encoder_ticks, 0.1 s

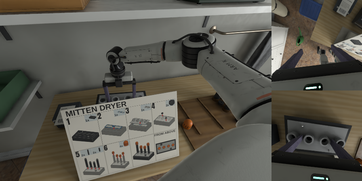R joints 93 30 -107 69 -82 77 64, 566 -216 96, -2 -1 -100, -44 -90 1, 128. L joints 115 60 -96 117 108 -98 69, 381 260 275, 0 0 -100, 20 -98 0, 128. Torso joints 393. Base. Head -32 42. Camera 141 -44 569, 63 -39 -67, -53 -85 0
3101,2388,831,2836,1117,2925,2774,128,3353,2732,951,3383,3276,935,2835,128,393,0,0,2048,1684,2526

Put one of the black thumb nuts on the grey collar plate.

3131,2430,835,2888,1121,2946,2799,88,3354,2731,952,3384,3276,935,2837,128,393,0,0,2048,1684,2526
